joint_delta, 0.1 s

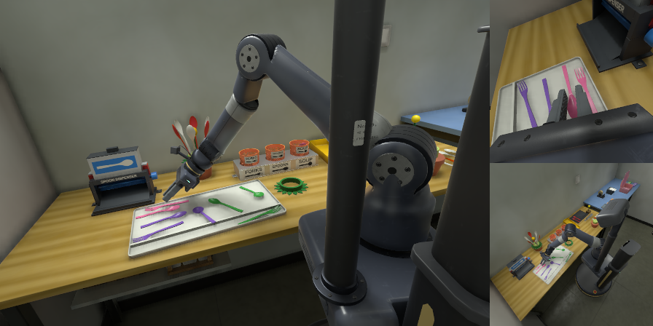R joints -50 61 74 82 37 -117, 367 568 59, -13 76 -63, 99 17 0, 17. Torso joints 468. Base. Camera -375 298 468, 92 0 -39, -4 -99 -9

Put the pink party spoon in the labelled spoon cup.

R492518479513519480500 B500500500
